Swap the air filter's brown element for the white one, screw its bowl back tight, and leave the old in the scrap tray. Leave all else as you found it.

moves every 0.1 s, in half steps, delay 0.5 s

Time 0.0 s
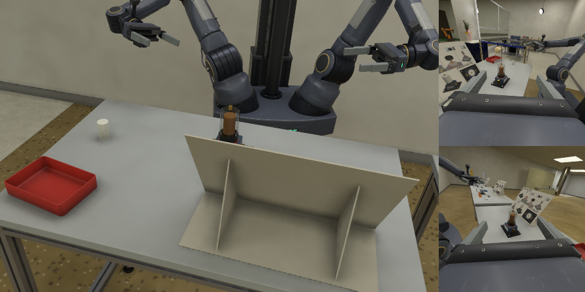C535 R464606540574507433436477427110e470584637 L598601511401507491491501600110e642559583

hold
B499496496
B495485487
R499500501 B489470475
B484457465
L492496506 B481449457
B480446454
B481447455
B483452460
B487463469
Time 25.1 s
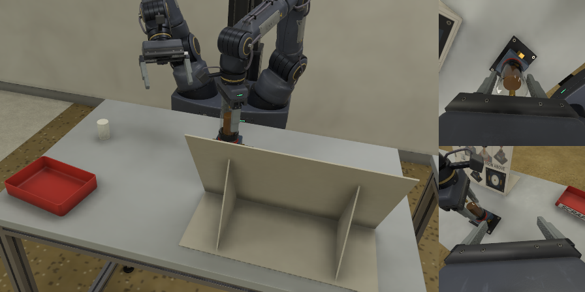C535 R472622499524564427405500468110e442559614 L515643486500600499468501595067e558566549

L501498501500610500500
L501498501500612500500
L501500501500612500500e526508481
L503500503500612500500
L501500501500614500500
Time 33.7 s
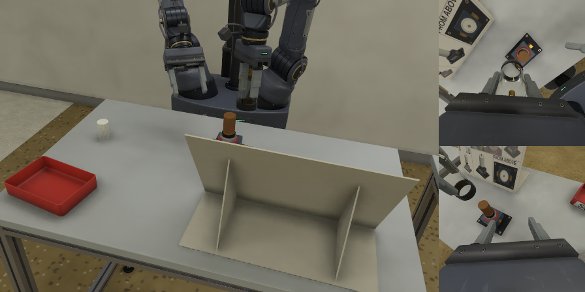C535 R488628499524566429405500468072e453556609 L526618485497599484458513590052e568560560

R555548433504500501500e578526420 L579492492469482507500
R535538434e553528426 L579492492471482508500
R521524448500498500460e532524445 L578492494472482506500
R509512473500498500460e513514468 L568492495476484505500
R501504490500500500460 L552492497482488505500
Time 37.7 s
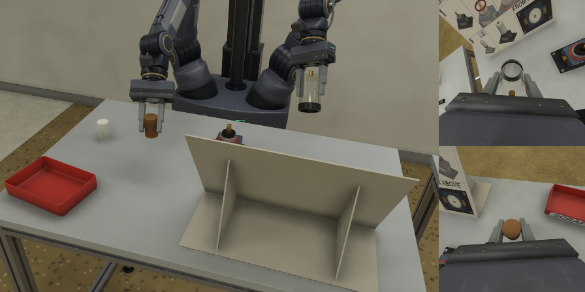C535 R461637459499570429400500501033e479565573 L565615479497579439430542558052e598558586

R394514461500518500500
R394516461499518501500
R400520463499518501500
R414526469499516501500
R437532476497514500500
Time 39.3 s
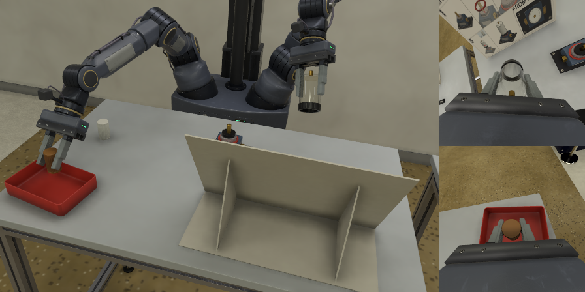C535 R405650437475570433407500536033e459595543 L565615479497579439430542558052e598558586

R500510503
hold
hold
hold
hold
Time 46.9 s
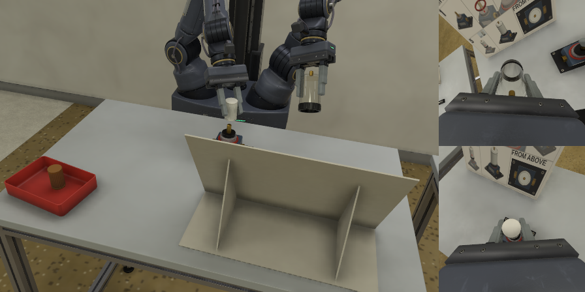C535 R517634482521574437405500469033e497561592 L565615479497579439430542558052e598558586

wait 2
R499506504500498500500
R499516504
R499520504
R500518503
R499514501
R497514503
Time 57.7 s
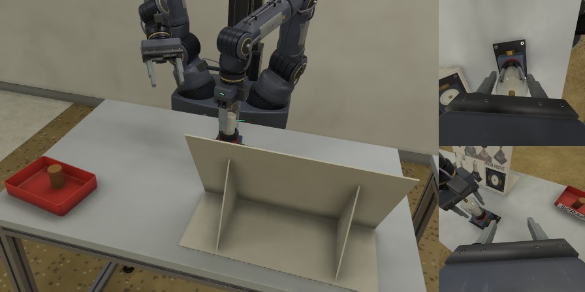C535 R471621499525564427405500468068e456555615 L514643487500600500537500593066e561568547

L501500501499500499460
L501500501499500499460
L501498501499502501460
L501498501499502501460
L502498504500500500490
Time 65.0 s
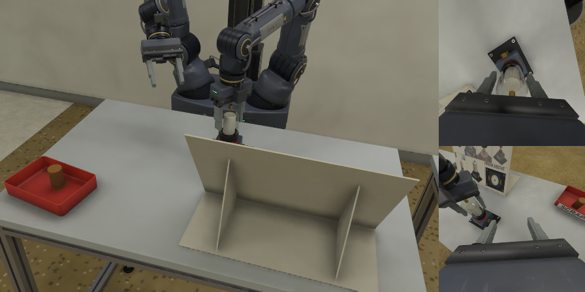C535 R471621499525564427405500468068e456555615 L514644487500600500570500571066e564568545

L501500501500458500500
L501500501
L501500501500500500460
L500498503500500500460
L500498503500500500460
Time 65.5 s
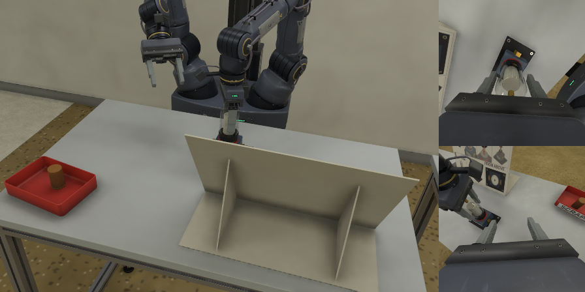C535 R471621499525564427405500468068e456555615 L514644487500600500477500597066e558567549

hold
hold
L501500501500500500460
L502500504500502500490
L502500504500530500490
L502500504500572500490
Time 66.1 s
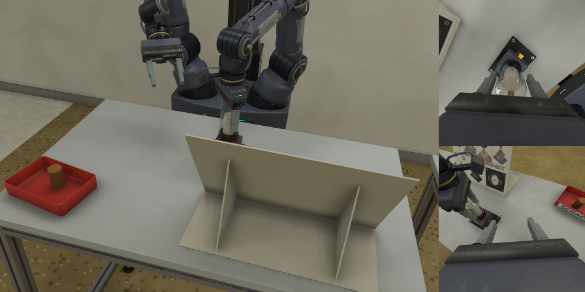C535 R471621499525564427405500468068e456555615 L514644487500600500468500595062e557566549

L502500504500604500500
L502500504500612500500
L500500503500614500500
L500502503500614500500
L500502503500614500500e525512482
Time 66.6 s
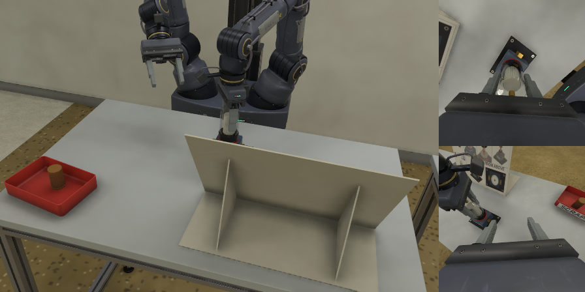C535 R471621499525564427405500468068e456555615 L514644486500600500482500598052e558567549

L500502503500614500500
L500502503500616500500
L499502501500616500500
L499502501500614500500
L499502501500614500500
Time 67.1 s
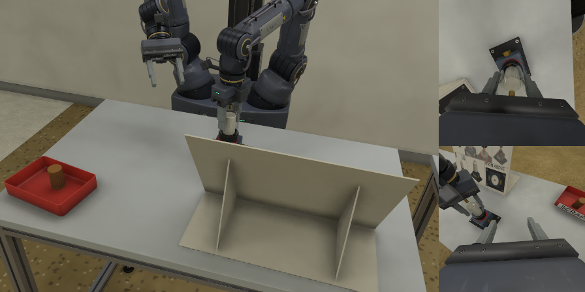C535 R471621499525564427405500468068e455555615 L514644487500600500573500568052e563568546

L499502501500616500500
L499502501500614500500
L497502503500614500500
L497502503500614500500
L497502503500614500500
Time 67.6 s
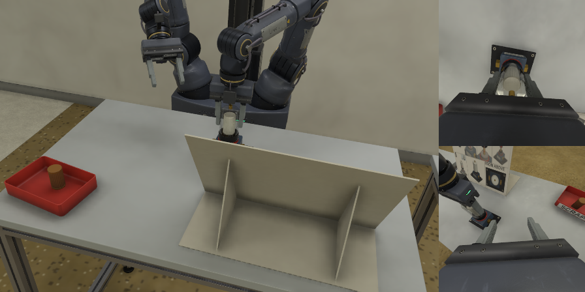C535 R472621499525564427405500468068e456555615 L515644487500600500596500473052e568571542

L497502503500616500500e518520478
L497502503500612500500
L496502504500614500500
L496502504500614500500
L496502504500616500500
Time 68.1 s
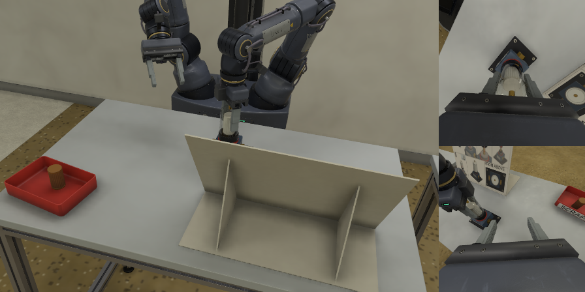C535 R472621499525564428405500468068e456555615 L515644486500600500527500404052e572573539

R500498503 L496502504500616500500
L497502506500614500500
L497502506500584500500
L497502506500544500500
hold
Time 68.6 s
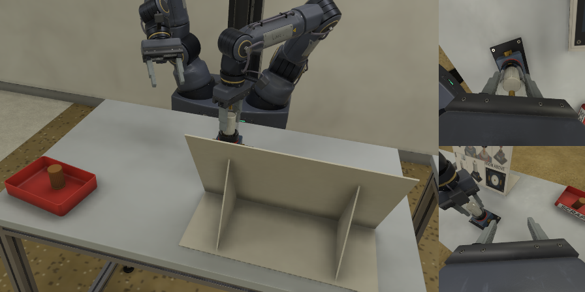C535 R472621499525564428405500468068e455555615 L515644486500600500431500427052e576577534

hold
L500498503
hold
hold
hold
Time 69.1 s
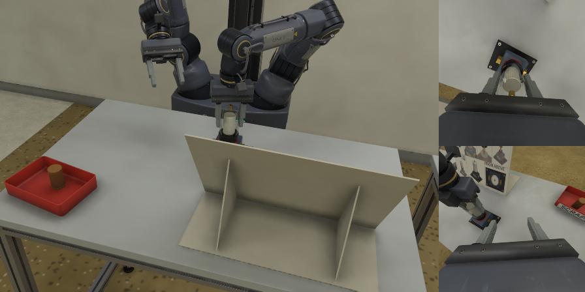C535 R472621499525564427405500468068e456555615 L515644486500600500401500488052e579581531

hold
hold
hold
hold
hold
L501498501500500500514
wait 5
L500500503500486500500
L499500504500444500500
L497500506500406500500
L499500504500388500500
L500498503500384500500
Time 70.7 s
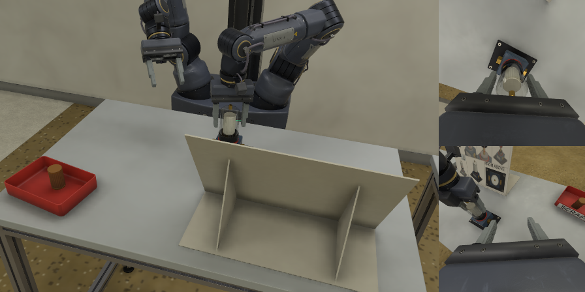C535 R471621499525564427405500468068e456555615 L515644486500600500401500489066e579581531

L501498501500384500500
L501498501500384500500
L500498503500384500500
L500498503500386500500
L501498501500382500500e486490512
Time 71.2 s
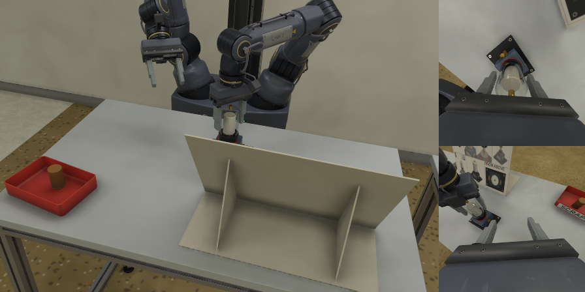C535 R471621499525564427405500468068e456555615 L514645487500600500423500437066e576578534

L501498501500384500500
L500498503500386500500
L500498503500384500500
L501500501500384500500
L501498501500382500500
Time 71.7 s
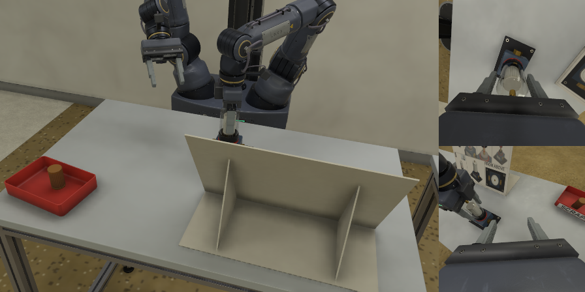C535 R471621499525564427405500468068e456555615 L514645487500600500515500401066e572574538

L500498503500384500500
L499498501500386500500
L501498501500384500500e483494509
L501498501500384500500
L501500501500386500500
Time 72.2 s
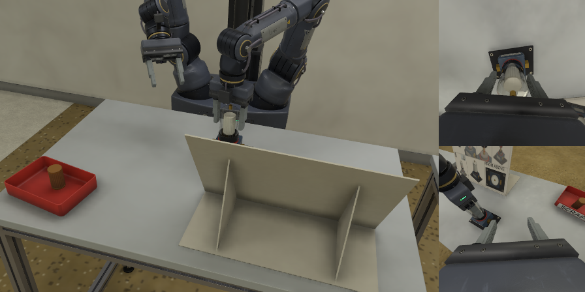C535 R471621499525564427405500468068e456555615 L514645487500600500593500464066e568571542

L501500501500400500500
L501498501500440500500
hold
hold
L500500503500500500460
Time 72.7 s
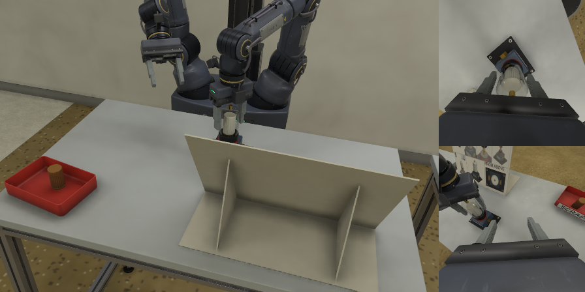C535 R471621499525564427405500468068e456555615 L514644487500600500578500563066e563568545

L500500503500500500460
L501498501499502499460
L501498501497502500460
L501498501499500501490
L501498501499500501490
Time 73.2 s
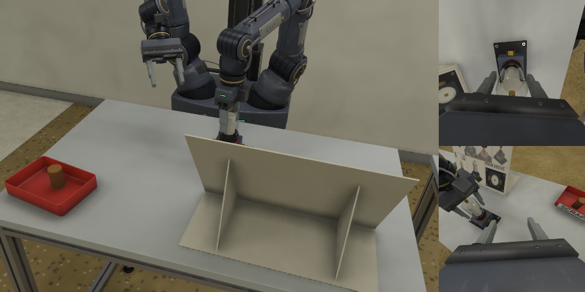C535 R471621499525564427405500468068e456555615 L514644487500600500541500591066e561568547

L501498501500512500490
L501498501500552500500
L501500501500590500500
L501500501500610500500
L501500501500612500500
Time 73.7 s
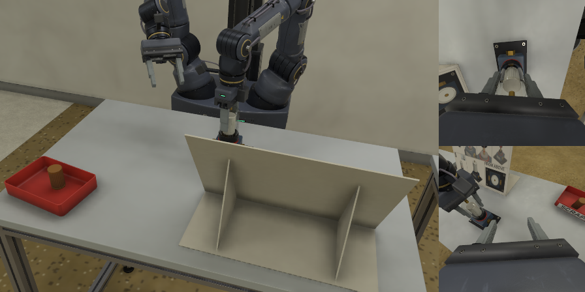C535 R471621499525564427405500468068e456555615 L514645487500600500541500591053e561568547

L500500500500612500500
L500500500500610500500
L500500500500612500500
L499500501500610500500e521514481
L499500501500610500500
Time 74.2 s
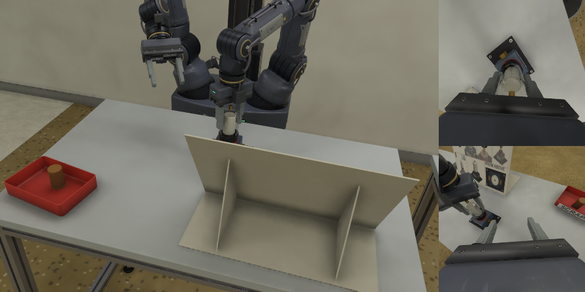C535 R471621499525564427405500468068e456555615 L514645487500600500588500548053e563569545

L497500500500610500500
L497500500500610500500
L496500502500612500500
L496500502500614500500
L496500502500612500500
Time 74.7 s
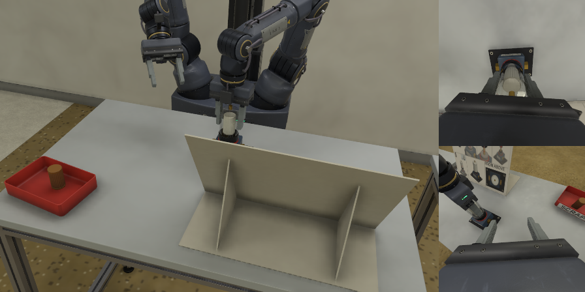C535 R472621499525564428405500468068e456555615 L515645487500600499588500452053e569571542

L494500503500612500500
L496500504500612500500
L496500504500612500500
L496500504500612500500e514520480
L496500504500614500500
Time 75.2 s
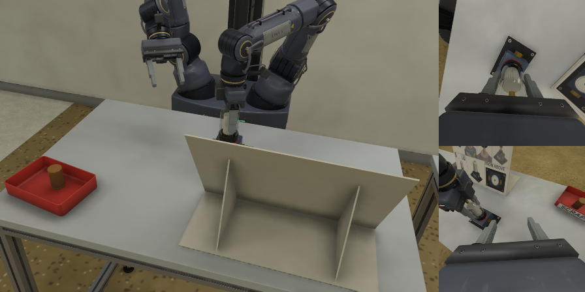C535 R472621499525564428405500468068e456555615 L515645486500600500507500400053e573574538

L497500506499608499500
L497500506500588500500
L497500506500570500500
L497500506500552500500
L497500506500536500500
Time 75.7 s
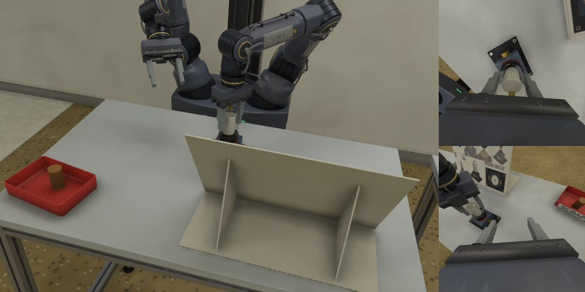C535 R472621499525564427405500468068e456555615 L515645486500600500419500441053e577578534

L497500506500522500500
hold
hold
L499500501500516500500
L499500501500526500500
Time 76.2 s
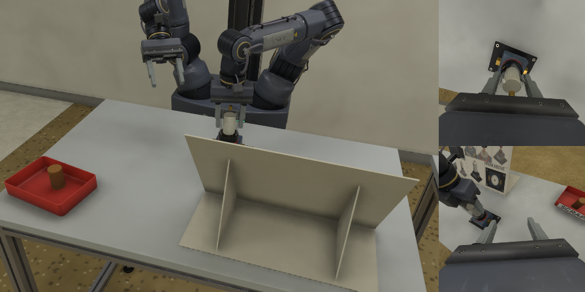C535 R471621499525564427405500468068e455555615 L515645486500600500400500501053e579581531

L499500501500522500500
hold
hold
hold
hold
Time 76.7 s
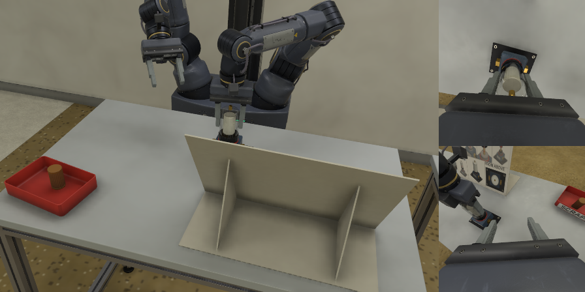C535 R472621499525564427405500468068e456555615 L515645487500600500401500512053e579581531

L497500503500518500500
L497500503500528500500
L497500503500524500500
hold
hold
L500498503500500500500
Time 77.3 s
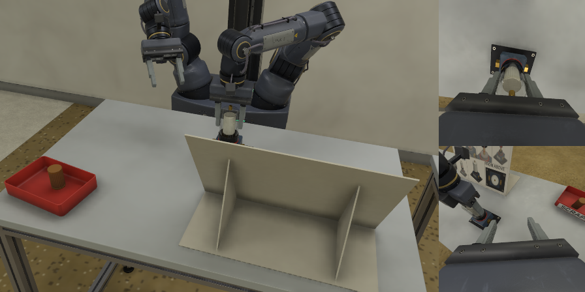C535 R472621499525564427405500468068e456555615 L515645486500600500402500518053e579582530

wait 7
L500498503500500500522
hold
hold
hold
hold
hold
L501500501500500500519
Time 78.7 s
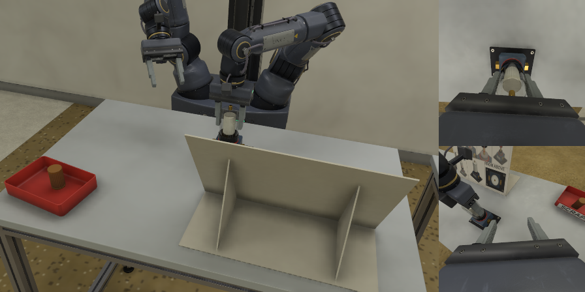C535 R472621499525564427405500468068e456555615 L515645487500600500404500529052e580582530

L501486501500504500500
L499464501
L499436501496502502500
L499422501493500504500
L504416504486496506500
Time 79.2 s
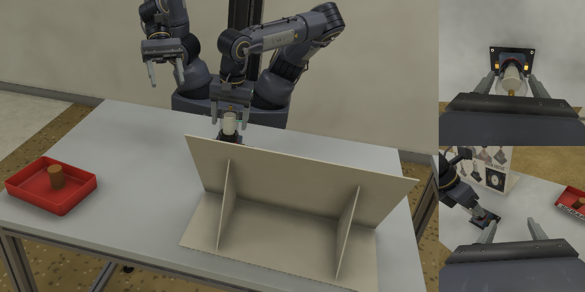C535 R471621499525564427405500468068e456555615 L514645487500600500404500529074e580582530

L513426507476492511500
L530442515471490514500
L545460526468490514500
L553476534468490514500
L556486537468490516500
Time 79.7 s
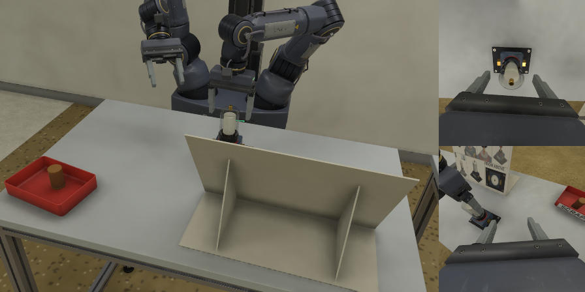C535 R471621499525564427405500468068e456555615 L514634487498600498405499530093e579579533

L552490532472490515500
L545492528476492511500
L529496519485496508500
L514498511
hold
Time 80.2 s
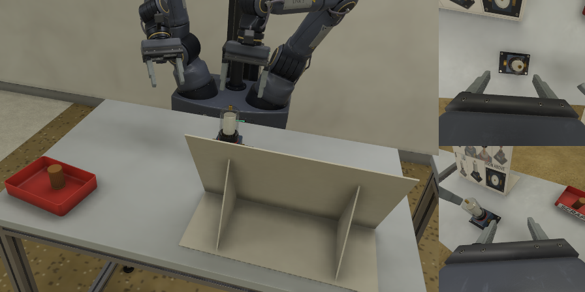C535 R472621499525564428405500468068e456555615 L523621491489595472403495523093e593567553

hold
hold
hold
hold
hold
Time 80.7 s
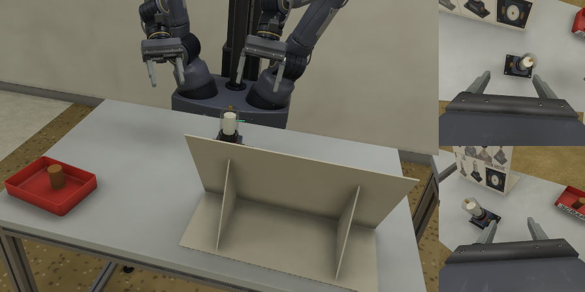C535 R472621499525564427405500468068e456555615 L532619497482588455402490519093e599561576

hold
hold
hold
hold
hold
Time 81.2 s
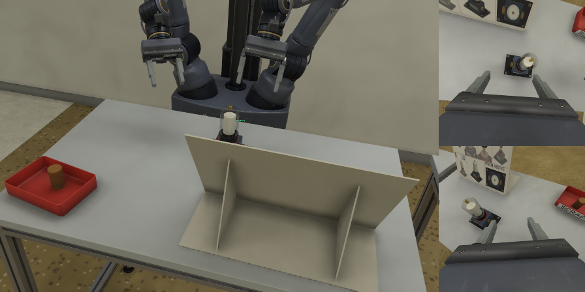C535 R472621499525564427405500468068e456555615 L532619496482588456402490519093e599561576

hold
hold
hold
hold
hold
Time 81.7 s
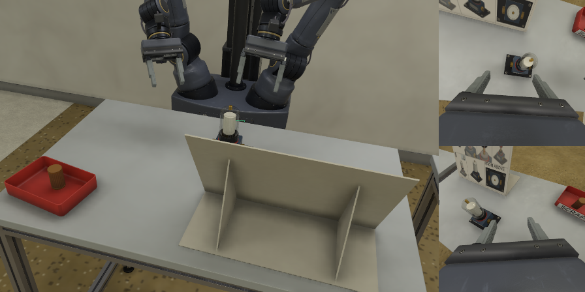C535 R472621499525564427405500468068e456555615 L532619496482588456402490519093e599561576

done
